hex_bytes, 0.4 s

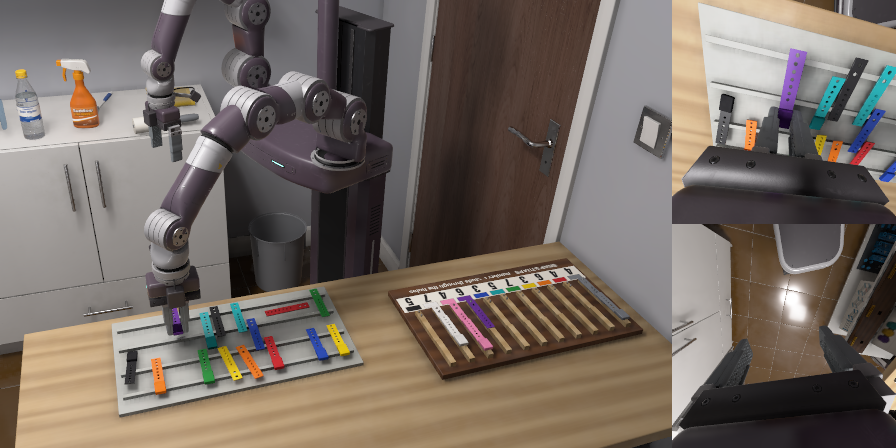R -413 772 1582, -1 100 0, 65 0 -76, 94. L -286 888 1028, -1 100 -1, 94 1 34, 19. Base. Camera 950, 2 53 85, 100 -3 0

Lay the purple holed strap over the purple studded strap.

8048017FF800800800000698C747A9800800800FFB800800800
